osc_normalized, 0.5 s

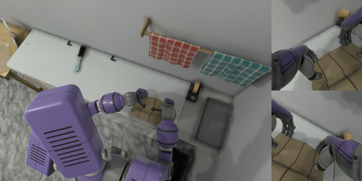R 456 -155 859, -14 14 -98, 99 -1 -14, 43, tips 15 18 124, 21 75 125, 4 75 125, -12 76 122. L 457 -16 858, -13 -13 -98, -99 1 13, 43, tips 15 -18 124, 21 -76 125, 4 -76 125, -13 -76 122. Base. Camera 144 -190 1965, 30 21 -93, 39 -92 -8

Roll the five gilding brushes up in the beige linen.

[0.160, -0.002, -0.107, 0.004, -0.199, 0.001, 0.11, 0.000, 0.000, 0.000, 0.000, 0.000, 0.000, 0.000, 0.000, 0.000, 0.000, 0.000, 0.000, 0.160, -0.002, -0.107, -0.009, -0.198, -0.002, 0.11, 0.000, 0.000, 0.000, 0.000, 0.000, 0.000, 0.000, 0.000, 0.000, 0.000, 0.000, 0.000, 0.000, 0.000, 0.000]
